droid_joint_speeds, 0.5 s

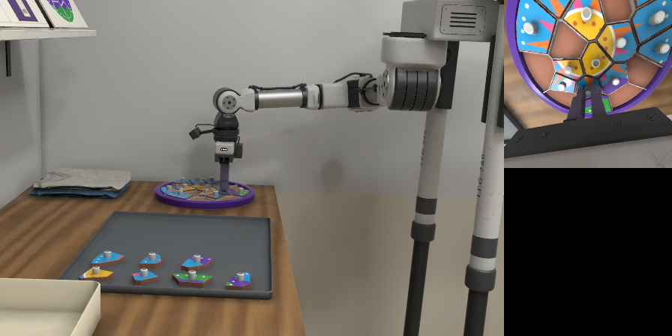R joints 96 82 -95 102 81 -87 15, 597 -352 781, 0 0 -100, -14 -99 0, 11. Torso joints 605. Base. Camera 730 1363 1184, -12 -97 -20, -99 11 4

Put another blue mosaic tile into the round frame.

[0.00, 0.01, 0.01, 0.01, 0.01, -0.01, -0.01, 0.77, 0.000, 0.000, 0.000, 0.000]
